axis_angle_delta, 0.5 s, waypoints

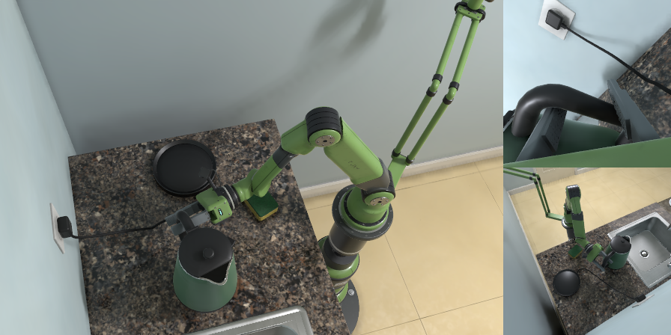R 381 365 175, 52 85 -9, 58 -42 -70, 58. Camera 33 771 1377, 19 -47 -86, -87 -49 7

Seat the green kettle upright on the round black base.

position: 0.3 -0.7 1.3; rotation: 0.47 0.85 -0.25 2.9; gripper: 5.2
